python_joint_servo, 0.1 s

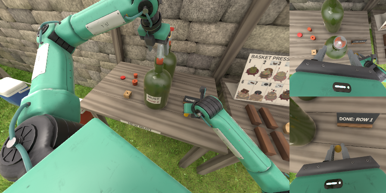R joints 50 14 -61 110 -148 91 41, 566 56 79, 47 29 -83, 52 -85 0, 24. L joints 111 59 -79 120 -95 96 63, 549 280 376, 52 3 -85, 6 -100 0, 72. Torso joints 487. Camera 120 48 578, 56 40 -72, 58 -81 0
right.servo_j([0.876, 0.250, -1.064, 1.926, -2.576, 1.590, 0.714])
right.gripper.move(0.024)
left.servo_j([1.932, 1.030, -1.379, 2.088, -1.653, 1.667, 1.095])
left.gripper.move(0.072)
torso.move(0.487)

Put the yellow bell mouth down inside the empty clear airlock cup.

right.servo_j([0.946, 0.198, -1.035, 1.929, -2.515, 1.667, 0.713])
right.gripper.move(0.000)
left.servo_j([1.949, 1.102, -1.396, 2.181, -1.641, 1.676, 1.157])
torso.move(0.488)
